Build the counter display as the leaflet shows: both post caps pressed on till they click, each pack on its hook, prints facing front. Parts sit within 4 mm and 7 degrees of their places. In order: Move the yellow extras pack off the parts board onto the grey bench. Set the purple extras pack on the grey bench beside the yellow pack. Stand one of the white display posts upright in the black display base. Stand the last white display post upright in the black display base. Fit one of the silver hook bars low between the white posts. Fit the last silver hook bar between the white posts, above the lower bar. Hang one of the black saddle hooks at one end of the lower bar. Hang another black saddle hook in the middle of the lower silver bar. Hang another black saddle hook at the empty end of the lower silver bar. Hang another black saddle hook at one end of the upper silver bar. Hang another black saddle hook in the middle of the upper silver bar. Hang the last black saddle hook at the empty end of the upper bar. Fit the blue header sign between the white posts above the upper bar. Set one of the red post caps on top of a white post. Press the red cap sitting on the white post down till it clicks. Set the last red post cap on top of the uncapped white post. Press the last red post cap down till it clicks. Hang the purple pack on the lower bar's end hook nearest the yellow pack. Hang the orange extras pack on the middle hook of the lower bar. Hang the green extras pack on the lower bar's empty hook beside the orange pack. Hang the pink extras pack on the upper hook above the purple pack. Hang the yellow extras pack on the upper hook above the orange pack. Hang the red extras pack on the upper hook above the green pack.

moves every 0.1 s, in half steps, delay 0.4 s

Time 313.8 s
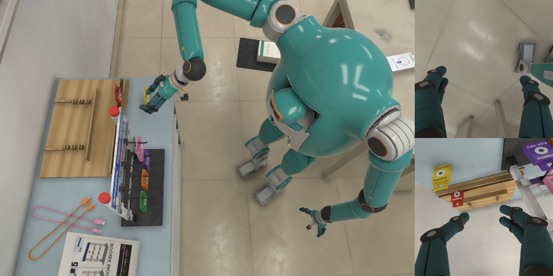C566 R454731391429570495493486401054t500465646i512536647m488536647e492671468 L645892305500600500447500584126t500575645i512426647m488426647e652759306

R489564559
R490564535e501516502
R490556512
R496532501
hold
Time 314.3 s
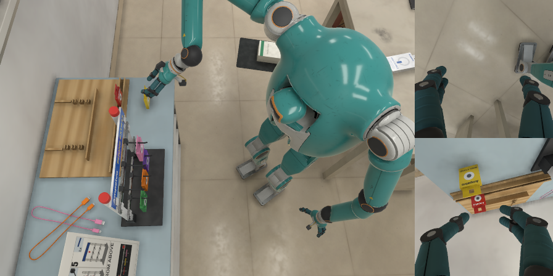C566 R451745413429571495492486401054t500465646i512536647m488536647e501672483 L645892305500600500446500584126t500575645i512426647m488426647e652759306

R500500500
hold
hold
hold
R490512497501504498500
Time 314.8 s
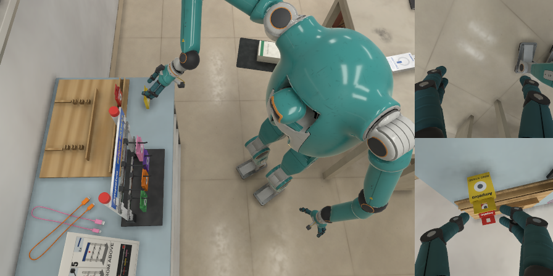C566 R449755416429571495492485401054t500465646i512536647m488536647e500674482 L645892305500600500446500584126t500575645i512426647m488426647e652759306

R479524494
R475526494500504500500
R478522498
R488512498
hold
hold
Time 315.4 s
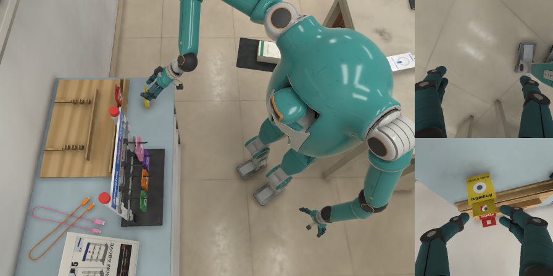C566 R446758415430571497490486402054t500465646i512536647m488536647e498677479 L645892305500600500446500584126t500575645i512426647m488426647e652759306

Rt500505500i500495500
hold
Rt500505500
Rt500503500i500495500
hold
Rt500503499i500495499
